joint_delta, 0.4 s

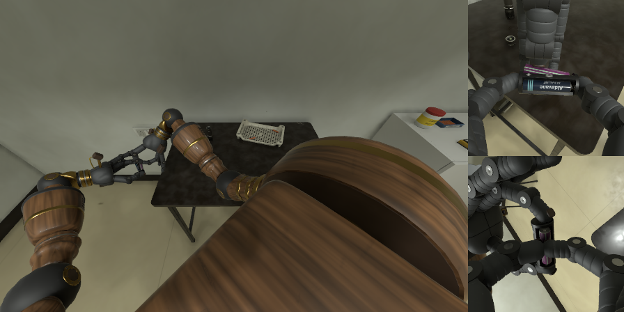R joints 39 4 74 53 -98 112, 678 -92 158, 13 75 -64, -9 -64 -76, 0, tips 0 -10 128, 23 92 138, 0 4 130, -23 91 138. L joints 52 -8 36 65 -92 -2, 673 -72 151, -15 -93 -34, -99 16 0, 49, tips 0 36 145, 23 -77 145, 0 -31 146, -23 -77 145. Torso joints 683. Camera 106 -56 671, 47 -48 -74, -71 -70 0

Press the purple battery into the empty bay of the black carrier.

R496493500493503498501t500503498i500504497m500495498r500505497 L501499500500500500485t500474493i500500500m500533487r500500500
